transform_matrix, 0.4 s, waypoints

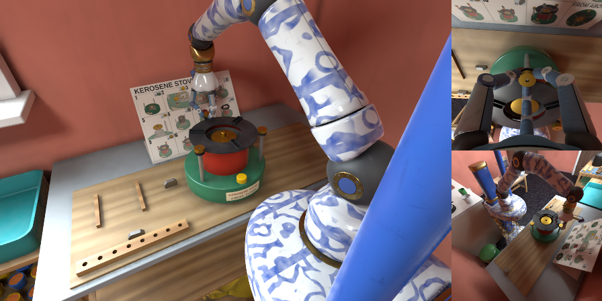R 603 52 986, 0 0 -100, -46 -89 0, 22, tips 0 -19 146, 17 10 146, -16 9 146. Base. Camera -107 336 1366, 73 -36 -58, -46 -89 -3
matrix: 0.888 -0.459 -0.004 0.603 -0.459 -0.888 -0.003 0.052 -0.002 0.005 -1.000 0.986; gripper: 0.022; thumb: 0.000 -0.019 0.146; index: 0.017 0.010 0.146; middle: -0.016 0.009 0.146
base: 0.000 0.000 0.000

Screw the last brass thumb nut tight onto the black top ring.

matrix: 0.546 -0.838 -0.004 0.603 -0.838 -0.546 0.002 0.052 -0.004 0.002 -1.000 0.987; gripper: 0.027; thumb: 0.000 -0.022 0.147; index: 0.019 0.011 0.146; middle: -0.019 0.011 0.146
